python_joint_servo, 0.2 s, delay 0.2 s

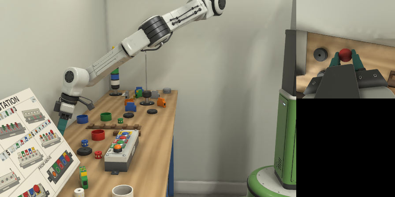R joints -57 75 120 66 109 41 135, 924 335 55, 32 12 -94, 34 -94 0, 38. Torso joints 540. Base. Camera 435 1451 459, 12 -97 -23, -99 -12 -3
arm.servo_j([-0.993, 1.318, 2.093, 1.152, 1.904, 0.723, 2.359])
arm.gripper.move(0.038)
torso.move(0.540)
base.move(0.000, 0.000, 0.000)

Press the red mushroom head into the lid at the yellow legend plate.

arm.servo_j([-1.121, 1.450, 2.065, 1.449, 1.994, 0.872, 2.043])
arm.gripper.move(0.028)
